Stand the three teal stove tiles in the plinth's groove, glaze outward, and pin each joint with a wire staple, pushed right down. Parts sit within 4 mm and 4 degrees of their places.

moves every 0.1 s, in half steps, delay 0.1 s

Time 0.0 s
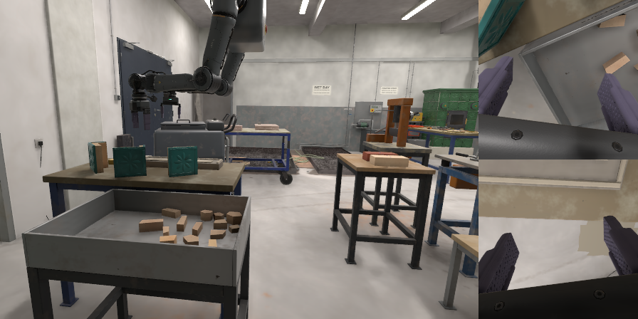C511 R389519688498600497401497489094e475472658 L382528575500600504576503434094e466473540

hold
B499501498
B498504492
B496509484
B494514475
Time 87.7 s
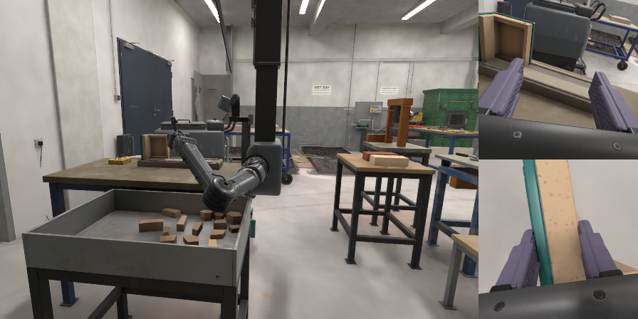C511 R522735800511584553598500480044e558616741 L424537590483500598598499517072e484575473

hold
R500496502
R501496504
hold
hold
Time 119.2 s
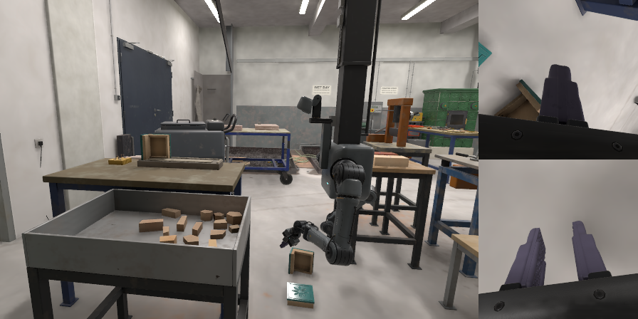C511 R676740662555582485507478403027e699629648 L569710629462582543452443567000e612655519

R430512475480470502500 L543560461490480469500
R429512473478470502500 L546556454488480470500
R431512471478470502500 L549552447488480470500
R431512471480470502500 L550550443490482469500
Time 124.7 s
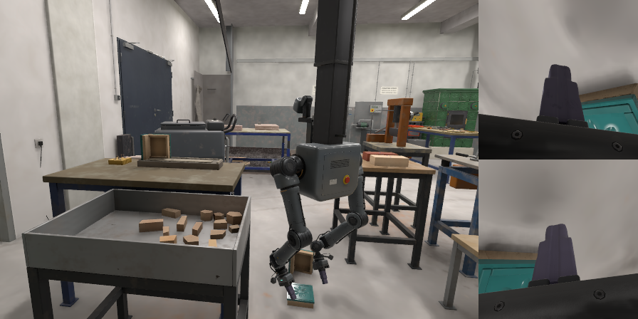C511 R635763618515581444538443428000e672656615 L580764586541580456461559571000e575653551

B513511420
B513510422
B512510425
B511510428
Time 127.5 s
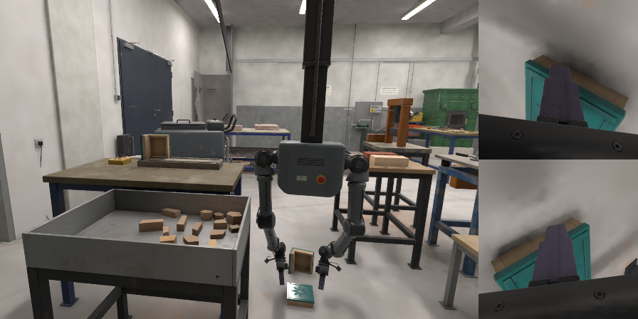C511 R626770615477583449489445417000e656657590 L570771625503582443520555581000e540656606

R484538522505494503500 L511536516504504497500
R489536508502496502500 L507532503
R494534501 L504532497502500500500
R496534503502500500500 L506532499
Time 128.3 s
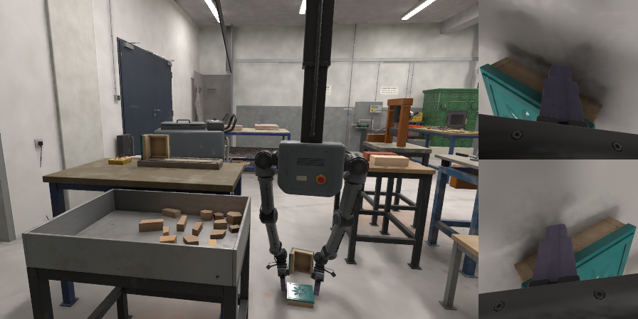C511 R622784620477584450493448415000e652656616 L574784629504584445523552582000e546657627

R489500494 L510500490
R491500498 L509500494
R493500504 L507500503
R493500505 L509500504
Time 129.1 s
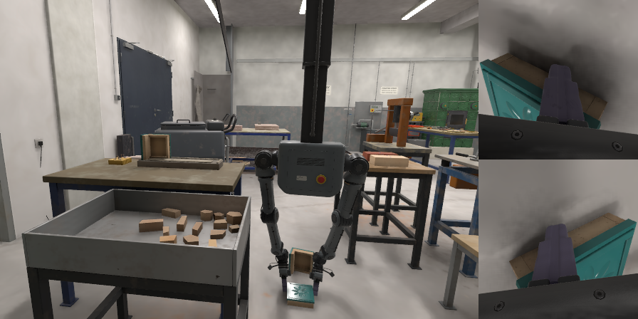C511 R620784620478584450493447415000e650656618 L576784627503584445522553582000e547657628

R491494506506500501500 L511494502505500497500
R493488505510500500500 L511488502509500496500
R491482506514500499500 L513482504513500495500
R492478510518500498500 L513476505520500496500
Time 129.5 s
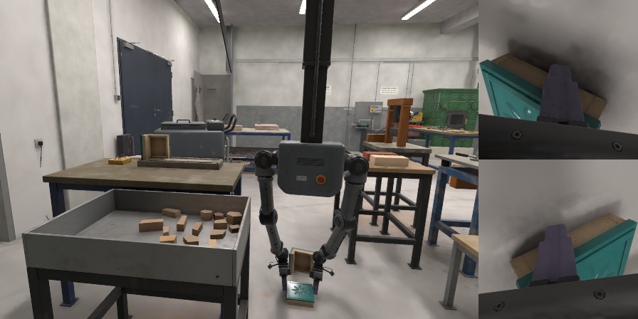C511 R621782621479587455492453412000e653657610 L576782629504587450523548585000e545657622

R491474516522500500500 L513474514524500495500
R491474524526500499500 L513474522525502493500
R492474532528500498500 L514474530527502493500
R493474538528498498500 L515474534527500493500
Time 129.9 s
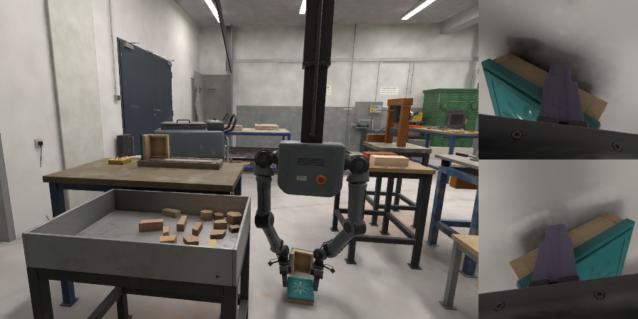C511 R621778623482593468491466406000e659658593 L576778631506593464524534591000e537656609

R493474538528498498500 L517474535527500493500
R495476536528500498500 L516476531525500493500
R494478530526500499500 L518478527523500493500e481492475
R493482526520500500500 L515482524521502494500e486492480
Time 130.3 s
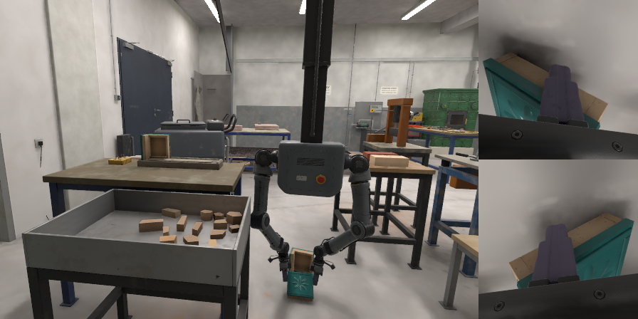C511 R622773632486598490490488401000e666656585 L578773639510598485525512596000e530654602

R492484522516500501500 L514484520517502495500
R489488518512498500500 L513488516511500496500
R488490513508498500500 L512490510507500496500
L511492506
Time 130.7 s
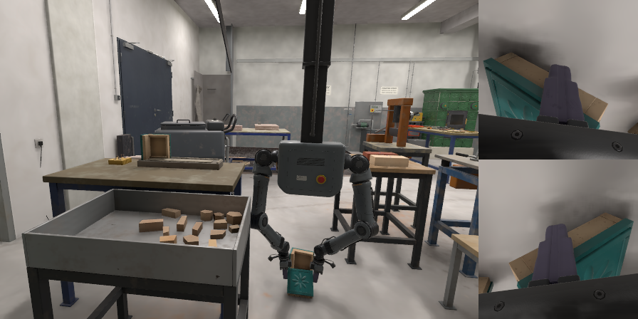C511 R623771635488599500490498400000e670655582 L578771643512599496525501597000e527653599

hold
hold
R489494504503500504500 L513496502502502498500
R489492506504500501500 L513494505505502495500
R490490510508500500500 L514490509507502495500
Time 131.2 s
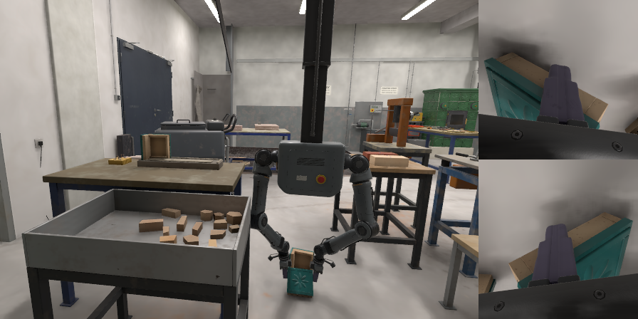C511 R623770636488599501490500400000e670655582 L578770643512599497525500597000e526653598

R491486514513500502500 L515486511511502496500
R491484518516498501500 L515484513515500495500
R491482518520498498500 L515482513519500494500
R492480520524498499500 L513482516521502494500
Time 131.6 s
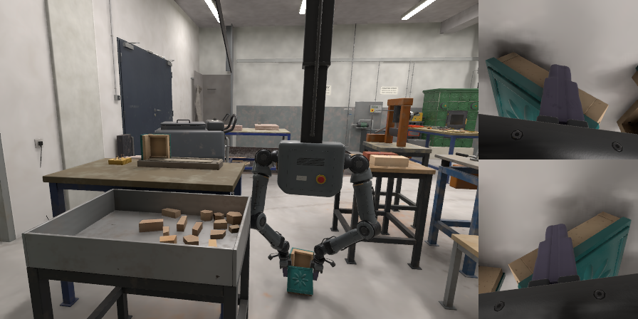C511 R624769638489599509490507401000e673654580 L579769646513599504526492596000e524652597

R490482520526500499500 L514482518525502493500
R490484520528500498500 L514482518527500493500
R489484518528498498500 L513482516529500494500
R491484514530498498500 L515484511531502494500
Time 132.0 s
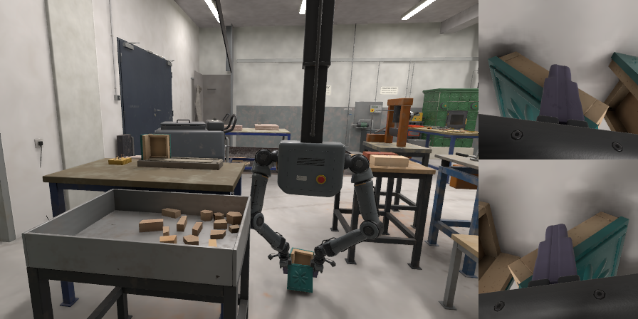C511 R624766642493596529491528404000e675653579 L580766650517596524525473593000e521651595

R490484510532500498500 L514486507531502492500
R488486502534500497500 L512486500531502492500
R485488497534498497500 L509488492533502491500
R485490489532498496500 L509490484531502492500
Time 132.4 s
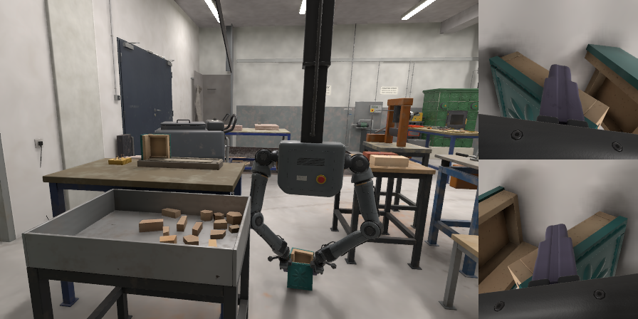C511 R625763644497587550492550414000e674653577 L580763652520587545524451584000e520649592

R484492483530498496500 L508492480529500492500
R485494478528498498500 L508494478529500492500
R485496478526500499500 L509496476527502495500
R486498480524500497500 L510498478524502495500
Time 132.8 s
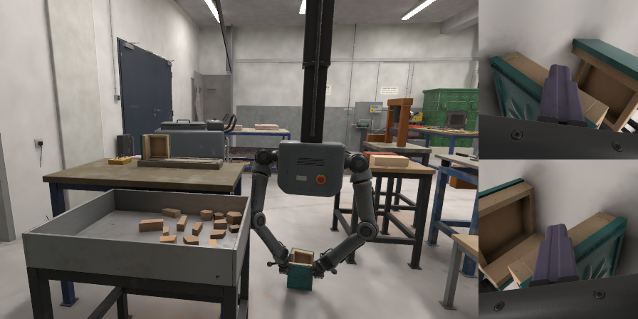C511 R624762641500573568495568427000e667653574 L579763649524573564521432570000e523649590

R484500483522498498500 L508500480519502494500
R485500489518498500500 L507500484517500495500
R484500491515500501500 L508500488513500495500
R489500494508500500500 L511500494509502496500
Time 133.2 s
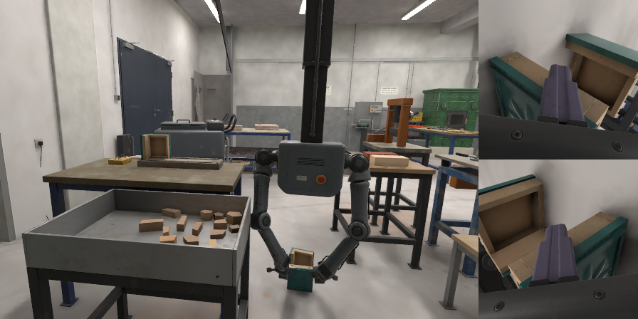C511 R623763637502563578498578437000e655654575 L579763645526563573520422560000e531650590

R487500496504498501500 L511498496505502497500
R487500498502498502500
L512500498
hold
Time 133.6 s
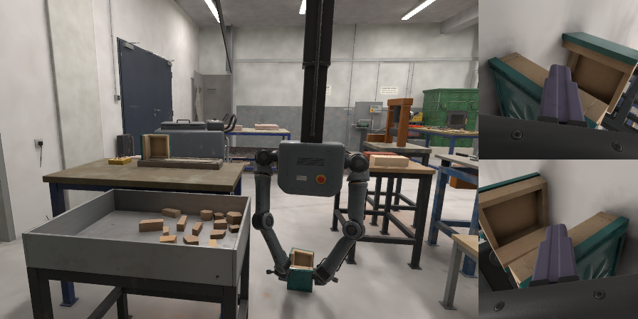C511 R623763636502558582498582442000e650654576 L578763644527558577519418555000e534650590

hold
R490498502498500502500 L512498500498500498500
R491496504496500503500 L513496502496500499500
R491494504495498503500 L513494502494502499500
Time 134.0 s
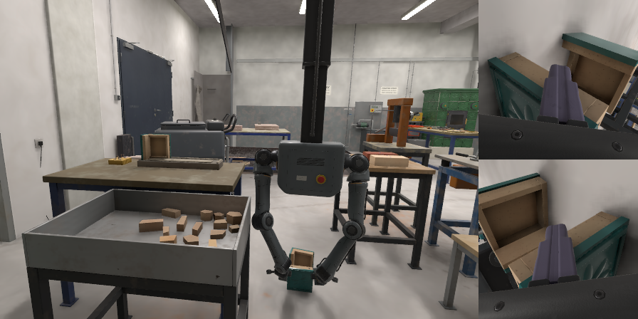C511 R623763636502558581498581442000e651654576 L578763644526559577519419556000e533650590

R489492504495498503500 L513490502494502499500
R489492506496500503500 L513490504
R489492504496500503500 L511492504497500496500
hold
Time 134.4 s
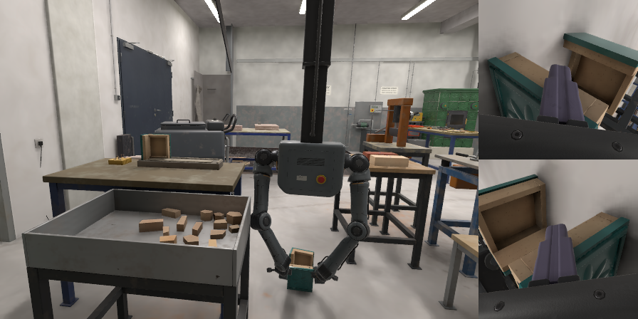C511 R623762637502561579498579439000e656654574 L579762644526562574520421558000e530649589

R488496502 L512496500500502498500
L512496498
hold
hold
B500499501
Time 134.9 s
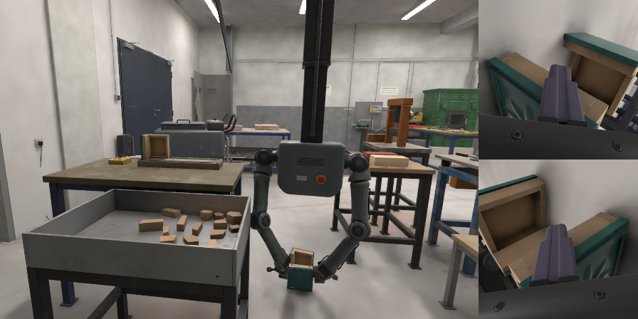C511 R623762637502562578498578438000e657653574 L579762645526562574520422559000e529649589

B500498501
B500496502
B500495503
B500493504
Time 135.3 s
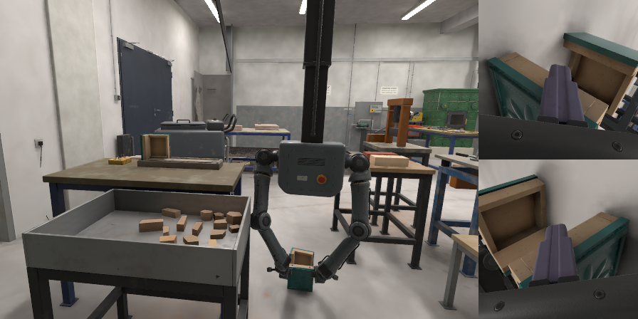C511 R624762637502562578498578438000e658653574 L579762644526562574520422559000e530649589

B500492505
B500491505
B500491505
B499490506
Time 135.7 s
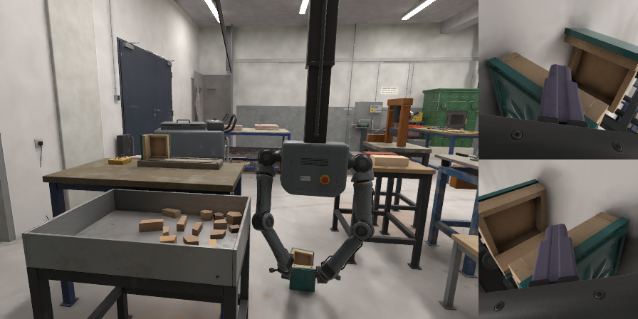C511 R627762636501562578499578438000e662653574 L583762643525562574519422559000e534649587

B499490506
B500490506
B500490505
B500491505
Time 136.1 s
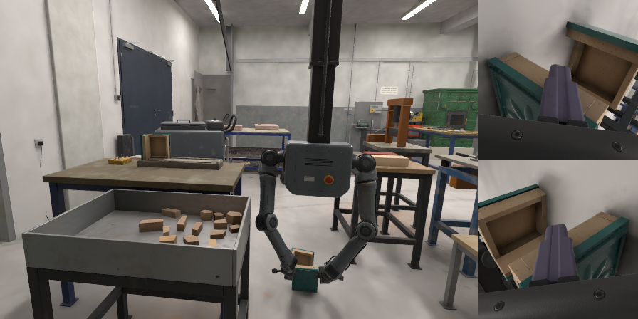C511 R631762636499562578500578438000e666653574 L586762642523562575518422560000e538649585

B500492505
B500493505
B500494504
B500495502
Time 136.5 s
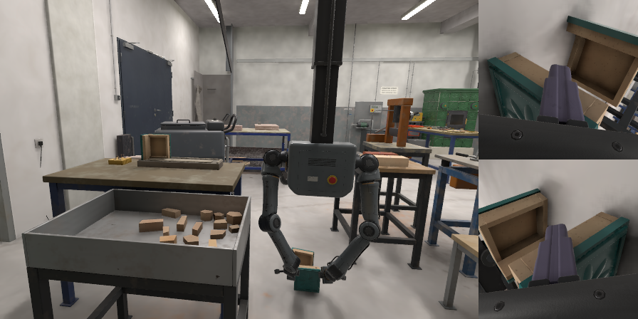C511 R634762636498562578501578438000e670653574 L589762641522562575517422560000e542649583

B500496501
hold
B500499501
hold
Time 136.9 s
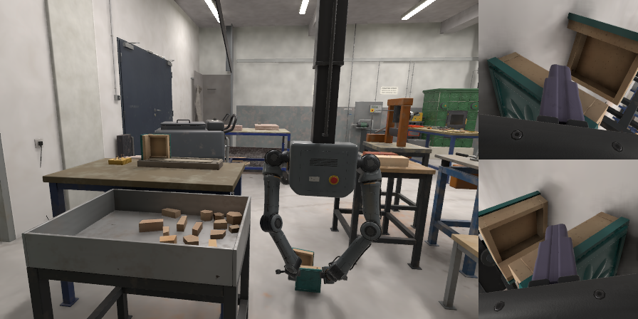C511 R636762635498562578501578438000e672653574 L591762641522562575517422560000e544649583

B500497502
B499495503
B499494504
B500493504
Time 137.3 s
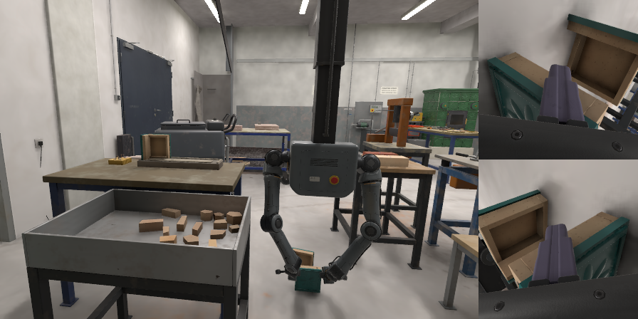C511 R636762636497562578501578438000e673653574 L591762641521562575516422560000e545649582

B500491505
B500490505
B500490506
B500490506
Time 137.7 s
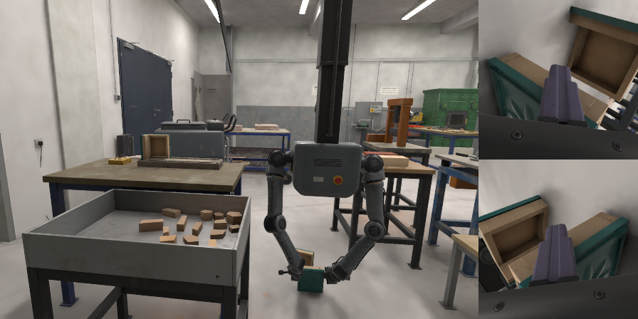C511 R640762635496562578502578438000e677653575 L595762640520562576515422560000e549649580

B500490506
B500490505
B500491505
B499492505
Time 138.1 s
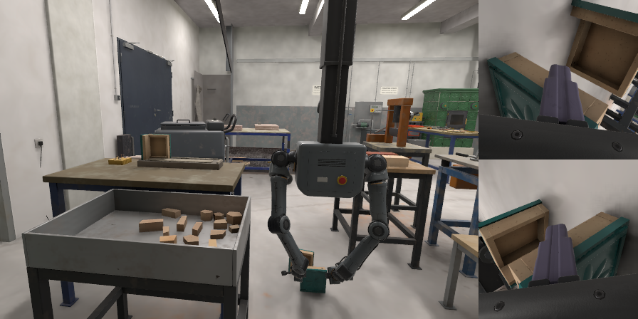C511 R644762635495562578504578438000e682653575 L598762639519562576514422561000e554649579

B499493505
B500494504
B500495502
B500497501
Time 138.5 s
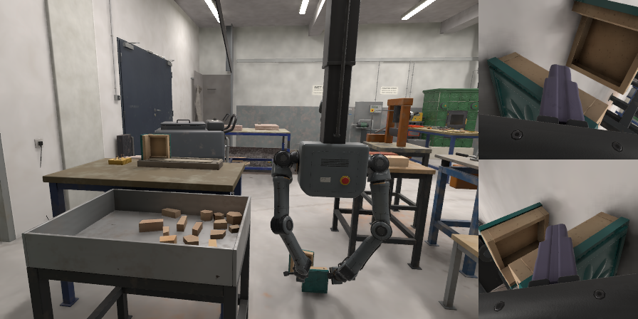C511 R646762635494562578504578438000e686653576 L601762638518562576514422561000e557649577

hold
B500499501
B500498501
B500497502
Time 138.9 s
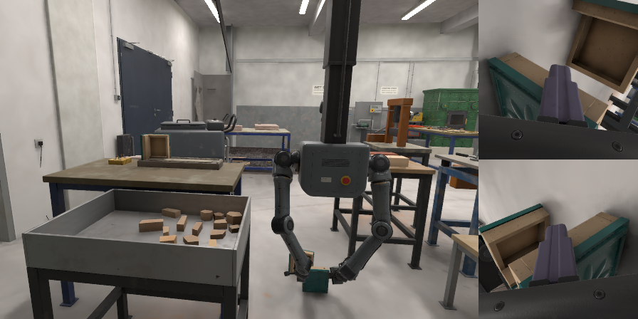C511 R647762635494562578504578438000e687653576 L601762638518562576513422561000e558649577

B500495503
B500493504
B500492504
B500492505
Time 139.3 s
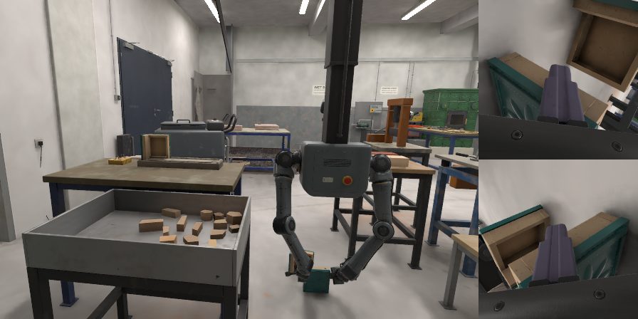C511 R648762635493562578505578438000e689653576 L603762637517562576513422561000e560649576

B500491506
B499490506
B499490505
B500490505
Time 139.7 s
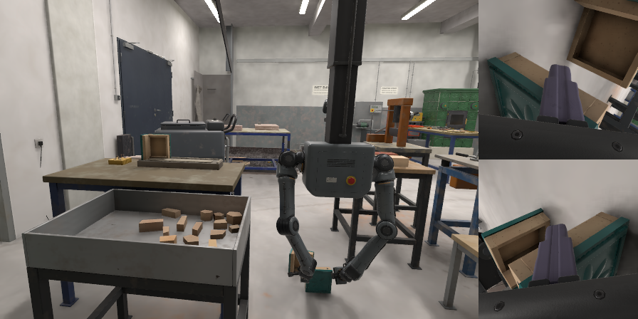C511 R652762635491562578506578438000e693653577 L606762637516562577512422561000e565649575

B500490506
B500491506
B500492505
B500493504
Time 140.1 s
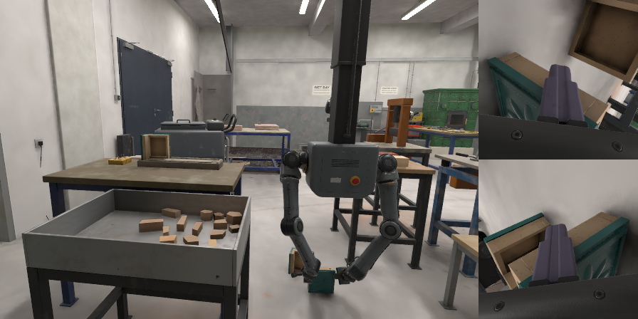C511 R656762635490562578507578438000e698653578 L611762636514562577511422561000e569649573

B500494504
B500495503
B500496502
hold
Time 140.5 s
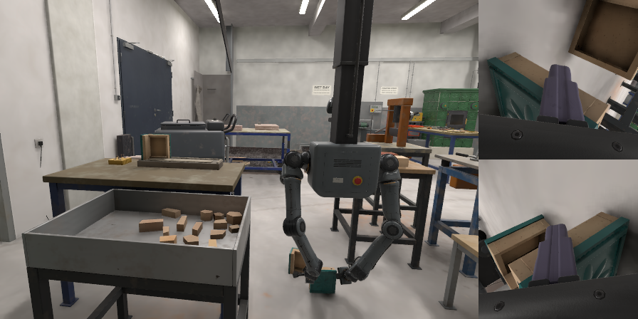C511 R658762635489562578508578438000e701653578 L612762635513562577510422561000e572649572

B500499501
B500497502
B500494503
B499494503
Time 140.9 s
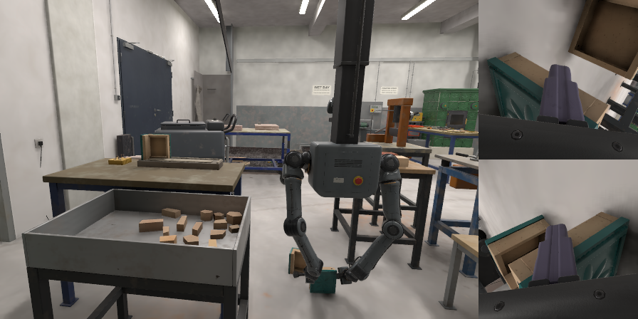C511 R658762635489562578508578438000e702653578 L613762635513562577510422561000e574649572

B499496502
hold
hold
R478496500501498504500
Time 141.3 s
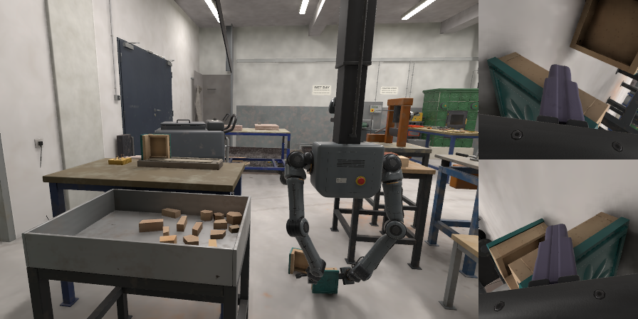C511 R661762635489562577509578438000e704653579 L616762635513562577509422562000e576649571

hold
hold
hold
hold
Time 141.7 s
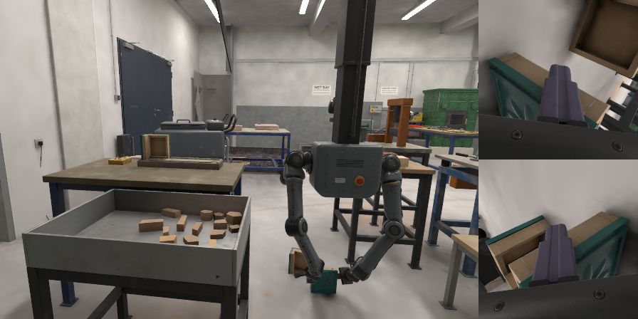C511 R659762635488562578508578439000e704653579 L614762635513562577510422561000e575649571

hold
hold
hold
hold
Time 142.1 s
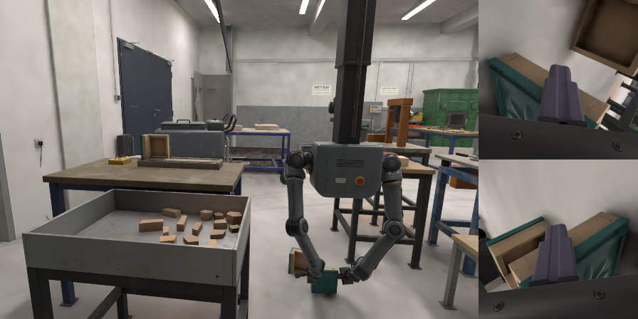C511 R660762635488562577508578439000e704653578 L615762635513562577510422561000e575649571

hold
R490500500 L514500499
R488504500 L512504500
R486506501 L511506502
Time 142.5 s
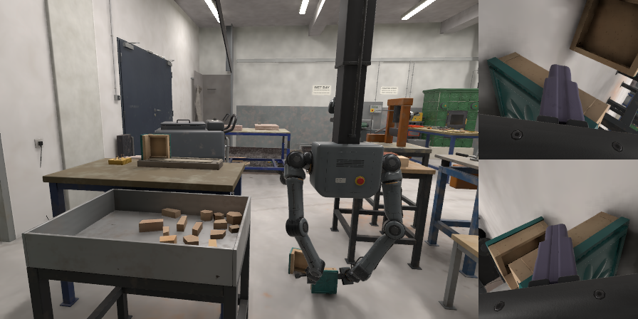C511 R660762635488562577508578439000e704653579 L615763635513562577510422561000e576649572

R486504501 L509506502
R488502500 L511502502
L510504500
R492502500 L508502500
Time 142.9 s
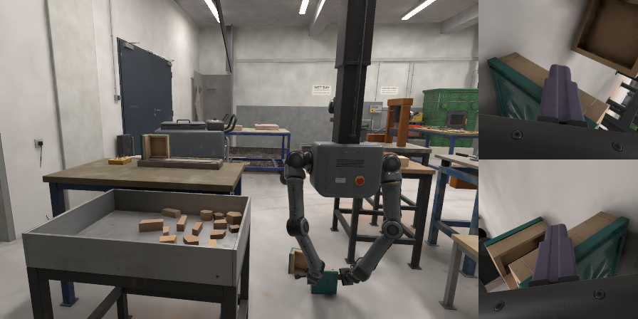C511 R660763635488562578508579439000e702654579 L615764635513562578509421561000e577650573

R496500499 L504500501
R502500500 L498500500
R510498500 L490496500
R527486501 L474484501
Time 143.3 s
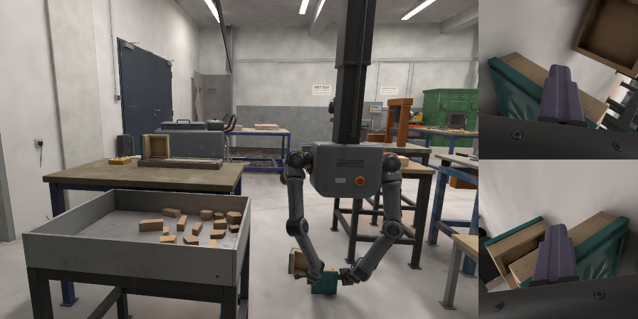C511 R660763635487562578508579439000e703654579 L614764635514562577509421561000e576650573

R537470501502498498500 L463470499502502500500
R531460510507488493500 L467462498507512505500
R519456523512478487500 L478460500512522510500
R505460534513474485500 L493466504515528513500
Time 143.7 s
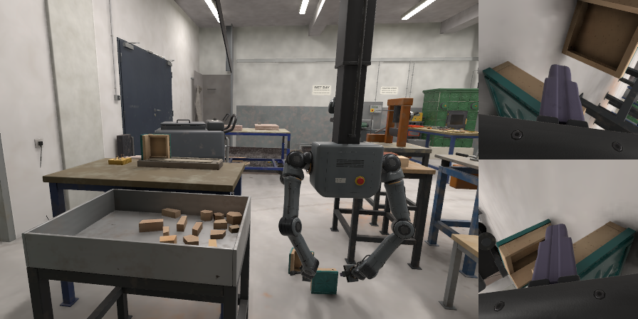C511 R667757636485560579515580442000e714652577 L608757635517560578515420558000e566647569

R494466540515472483500 L504472507517530515500
R489472539515470483500 L508476509519530515500
R491472535515470483540 L507476505519530513540
R490472533515472483540 L508476500517530513540
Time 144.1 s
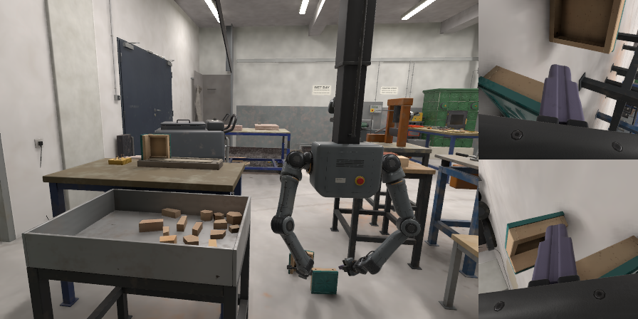C511 R666749644475554580537582456000e725651582 L608751636529552581535416541000e557646570

R490472533515472483540 L508478498517530513540
R488472533515470483540 L508478500517530513540
R488472533515470483540 L509476504517530515540
R489472535515470485540 L509476504517530515540
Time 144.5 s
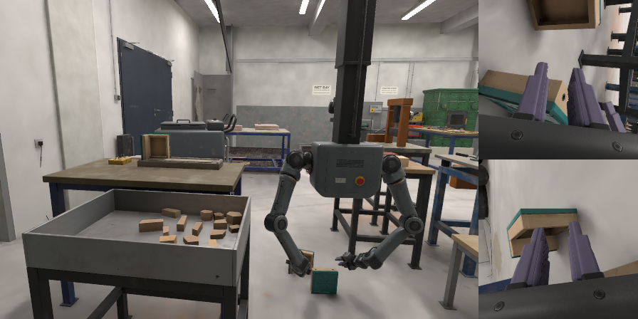C511 R663743651464549579555579475032e732650589 L610746636542545579550416521032e549645573

R486474533515470485533 L509478502517532513533
R484476532515470483500 L508478498517532513500
R478480531515472483500 L506478499517530513500
R472484532515472483500 L508478498517530513500
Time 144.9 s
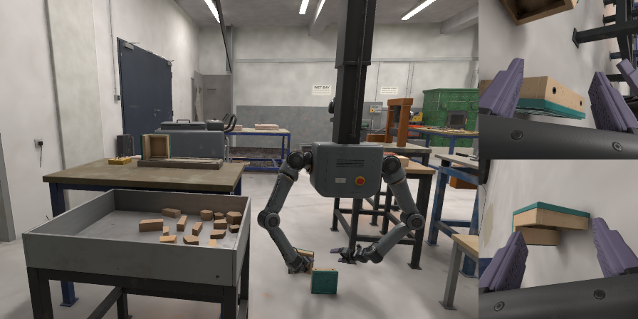C511 R660737659453546575569573498072e739648598 L612741636556540572561421497072e540644579

R467488531515470483500 L508480500517530513500
R464492534515470483500 L510482500517530515500
R458496533515470483500 L514486499517530515500
R453498532513472483500 L516488501517530513500
